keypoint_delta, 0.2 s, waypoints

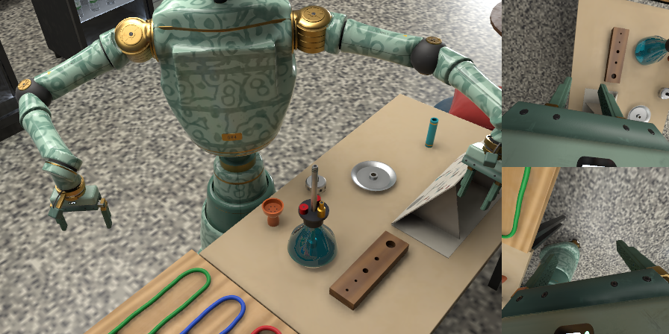R -497 999 919, 0 100 0, -100 0 -2, 110. L 473 894 855, -26 94 -21, -65 -1 76, 50. Base. Camera 1213, -4 67 74, 100 6 0

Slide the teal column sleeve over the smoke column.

R500500500 L500500500500501500499501500 B499499506
